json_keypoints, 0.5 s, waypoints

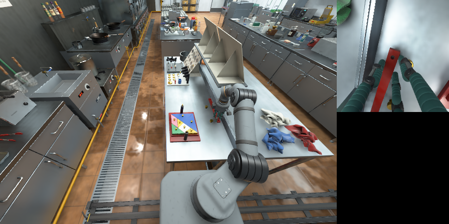R 615 -274 872, 3 -10 -99, -86 51 -8, 38. Base. Camera 19 166 1637, 66 -2 -75, -3 -100 0
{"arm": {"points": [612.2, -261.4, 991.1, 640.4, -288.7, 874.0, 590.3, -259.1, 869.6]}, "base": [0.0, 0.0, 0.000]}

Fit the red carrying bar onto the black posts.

{"arm": {"points": [549.0, -116.7, 1091.6, 573.0, -139.1, 973.9, 533.7, -116.1, 970.4]}, "base": [0.1, 0.0, 0.000]}
